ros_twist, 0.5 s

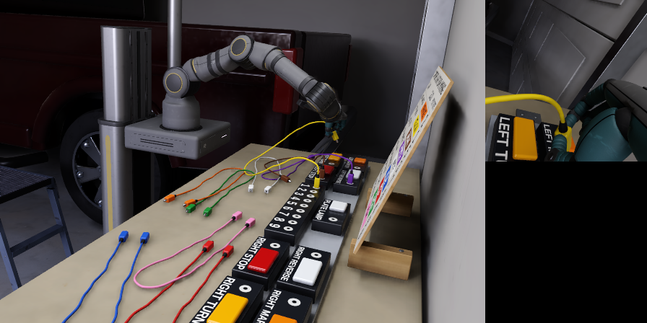R 589 15 130, -10 39 -91, 51 81 29, 3, tips 15 27 90, 15 49 92, 6 37 53. Base. Camera 775 -1322 432, -32 90 -29, 93 36 6

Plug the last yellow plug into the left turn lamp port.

twist: {linear: {x: 0.000, y: -0.024, z: -0.049}, angular: {x: 0.25, y: 0.59, z: -0.72}}
gripper: {position: 0.000}
thumb: {thumb_x: 0.000, thumb_y: 0.000, thumb_z: 0.000}
index: {index_x: 0.000, index_y: 0.000, index_z: 0.000}
middle: {middle_x: 0.000, middle_y: 0.000, middle_z: 0.000}
cmd_vel: {linear: {x: 0.000, y: 0.000}, angular: {z: 0.000}}
